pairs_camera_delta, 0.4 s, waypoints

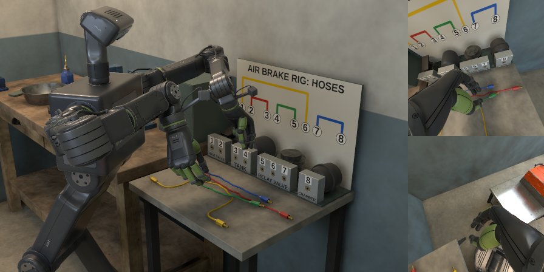R 1 97 1225, 49 65 58, -9 70 -71, 16, tips 15 31 124, 23 62 125, 6 62 126, -10 40 66, -21 39 60. L 141 31 1595, 9 100 1, -55 6 -83, 15, tips 15 -32 124, 23 -62 126, 6 -62 125, -10 -40 66, -21 -39 60. Base. Camera 816, -1 -93 -36

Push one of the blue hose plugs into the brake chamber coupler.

R: position x=+0 y=+0 z=+0 grip=+1 thumb thumb_x=+0 thumb_y=+1 thumb_z=+0 index index_x=+0 index_y=+0 index_z=+0 middle middle_x=+0 middle_y=+0 middle_z=+0 ring ring_x=+0 ring_y=+0 ring_z=+0 little little_x=+0 little_y=+0 little_z=+0 | L: position x=+53 y=+126 z=+90 rotation rx=+21.1 ry=+13.2 rz=+6.8 thumb thumb_x=+0 thumb_y=+0 thumb_z=+0 index index_x=+0 index_y=+0 index_z=+0 middle middle_x=+0 middle_y=+0 middle_z=+0 ring ring_x=+0 ring_y=+0 ring_z=-1 little little_x=+0 little_y=+0 little_z=-1 | base forward=+0 left=+0 turn_left=+0.0
